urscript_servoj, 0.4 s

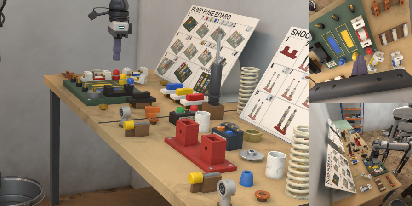R joints -37 109 90 106 72 85 -24, 695 -146 876, 0 1 -100, 71 71 0, 0. Torso joints 527. Base. Camera -728 -1085 1208, 84 46 -28, 50 -87 6
servoj([-0.6382, 1.8989, 1.5794, 1.8558, 1.2570, 1.4810, -0.4175])
rq_move(255)
set_torso([0.527])
set_base([0.000, 0.000, 0.0000])

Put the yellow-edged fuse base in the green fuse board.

servoj([-0.5321, 1.8482, 1.6168, 1.6622, 1.2479, 1.5663, -0.1276])
rq_move(140)
